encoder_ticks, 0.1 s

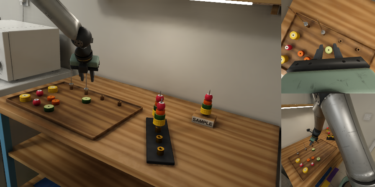R joints 4 29 -20 108 58 39 86, 595 -113 118, 43 24 -87, 49 -87 0, 33. Torso joints 534. Base. Camera -179 -795 454, 82 44 -36, 49 -86 8
2096,2379,1822,3276,2703,2486,3021,33,534,0,0,2048

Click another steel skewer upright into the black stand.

2068,2403,1841,3264,2720,2455,3037,33,534,0,0,2048
